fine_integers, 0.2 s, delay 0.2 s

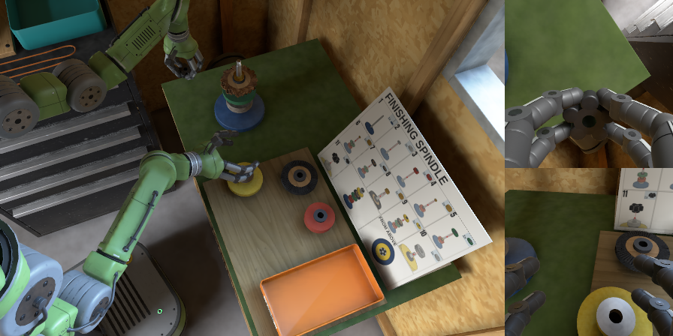R 583 -66 116, 86 -9 -50, -10 -99 0, 87, tips 18 -53 147, 18 49 146, -18 50 147, -18 -52 147. L 630 287 75, 0 0 -100, -57 82 0, 10, tips 19 13 146, 18 -13 146, -18 -22 147, -18 23 146. Base. Camera 283 -482 1073, 28 34 -90, 80 -60 2
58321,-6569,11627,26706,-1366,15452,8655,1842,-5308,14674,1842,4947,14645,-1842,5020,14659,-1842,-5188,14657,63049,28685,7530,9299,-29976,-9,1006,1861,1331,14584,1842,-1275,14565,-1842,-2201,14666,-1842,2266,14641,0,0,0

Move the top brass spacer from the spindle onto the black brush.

61789,2763,19524,27310,184,15734,6278,1842,-4145,14671,1842,3727,14644,-1842,3289,14657,-1842,-3286,14678,63111,28723,7488,9297,-29970,4,0,1841,357,14169,1842,-85,14122,-1842,770,13287,-1842,-452,13452,12,0,-1
